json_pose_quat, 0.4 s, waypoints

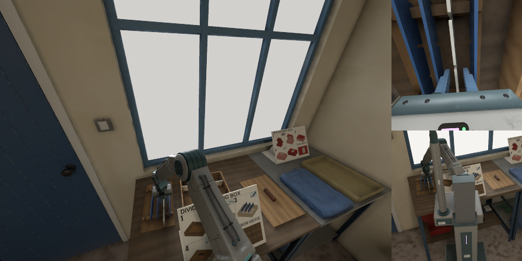R 549 332 844, 0 1 -100, 17 -98 -1, 27. Base. Camera 15 147 1632, 88 -3 -47, -3 -100 0
{"arm": {"position": [0.549, 0.332, 0.844], "rotation": [0.004, -0.996, -0.088, 0.001], "gripper": 0.027}, "base": [0.000, 0.000, 0.000]}

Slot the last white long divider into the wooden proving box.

{"arm": {"position": [0.550, 0.332, 0.844], "gripper": 0.000}}
